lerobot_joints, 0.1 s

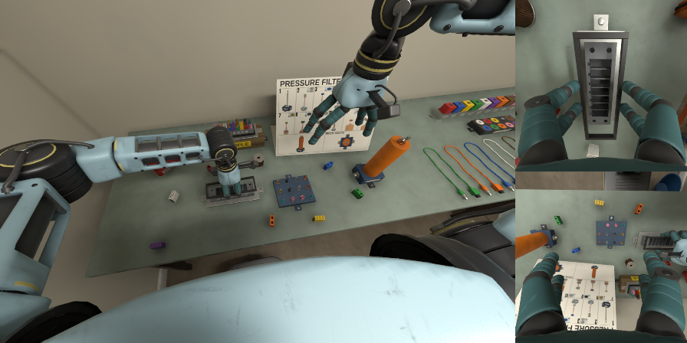R joints -15 127 31 123 -54 81 135, 372 -251 329, 0 0 -100, 0 100 0, 112, tips 19 -66 131, 19 66 131, -19 66 131, -19 -66 131. L joints 80 21 -102 99 -102 77 -100, 409 20 73, 0 0 -100, -100 2 0, 55, tips 19 35 131, 19 -36 131, -19 -36 131, -19 35 131. Torso joints 792. Base. Head -11 58. Camera 121 -14 617, 51 -10 -85, -19 -98 0
{"right_j1.pos": -15.0, "right_j2.pos": 126.5, "right_j3.pos": 31.2, "right_j4.pos": 123.0, "right_j5.pos": -54.0, "right_j6.pos": 80.8, "right_j7.pos": 134.9, "right_grip.pos": 100, "right_thumb_x.pos": 18.6, "right_thumb_y.pos": -65.8, "right_thumb_z.pos": 131.2, "right_index_x.pos": 18.6, "right_index_y.pos": 65.7, "right_index_z.pos": 131.2, "right_middle_x.pos": -18.6, "right_middle_y.pos": 65.7, "right_middle_z.pos": 131.2, "right_ring_x.pos": -18.6, "right_ring_y.pos": -65.7, "right_ring_z.pos": 131.2, "left_j1.pos": 80.1, "left_j2.pos": 20.9, "left_j3.pos": -101.5, "left_j4.pos": 99.1, "left_j5.pos": -101.7, "left_j6.pos": 76.6, "left_j7.pos": -100.4, "left_grip.pos": 49, "left_thumb_x.pos": 18.6, "left_thumb_y.pos": 34.9, "left_thumb_z.pos": 130.8, "left_index_x.pos": 18.6, "left_index_y.pos": -36.2, "left_index_z.pos": 131.1, "left_middle_x.pos": -18.6, "left_middle_y.pos": -35.8, "left_middle_z.pos": 131.1, "left_ring_x.pos": -18.6, "left_ring_y.pos": 35.3, "left_ring_z.pos": 131.0, "t1.pos": 792.3, "forward.pos": 0.0, "left.pos": 0.0, "turn_left.pos": 0.0, "pan.pos": -10.9, "tilt.pos": 58.2}

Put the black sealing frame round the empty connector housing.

{"right_j1.pos": -15.0, "right_j2.pos": 126.5, "right_j3.pos": 31.2, "right_j4.pos": 123.0, "right_j5.pos": -54.0, "right_j6.pos": 80.8, "right_j7.pos": 134.9, "right_grip.pos": 100, "right_thumb_x.pos": 18.6, "right_thumb_y.pos": -65.8, "right_thumb_z.pos": 131.2, "right_index_x.pos": 18.6, "right_index_y.pos": 65.7, "right_index_z.pos": 131.2, "right_middle_x.pos": -18.6, "right_middle_y.pos": 65.7, "right_middle_z.pos": 131.2, "right_ring_x.pos": -18.6, "right_ring_y.pos": -65.7, "right_ring_z.pos": 131.2, "left_j1.pos": 79.9, "left_j2.pos": 18.6, "left_j3.pos": -101.5, "left_j4.pos": 95.4, "left_j5.pos": -99.7, "left_j6.pos": 78.4, "left_j7.pos": -102.6, "left_grip.pos": 36, "left_thumb_x.pos": 18.6, "left_thumb_y.pos": 29.9, "left_thumb_z.pos": 130.2, "left_index_x.pos": 18.6, "left_index_y.pos": -26.9, "left_index_z.pos": 130.2, "left_middle_x.pos": -18.6, "left_middle_y.pos": -27.1, "left_middle_z.pos": 130.2, "left_ring_x.pos": -18.6, "left_ring_y.pos": 27.1, "left_ring_z.pos": 130.2, "t1.pos": 792.3, "forward.pos": -0.2, "left.pos": -0.2, "turn_left.pos": 0.0, "pan.pos": -10.9, "tilt.pos": 58.2}
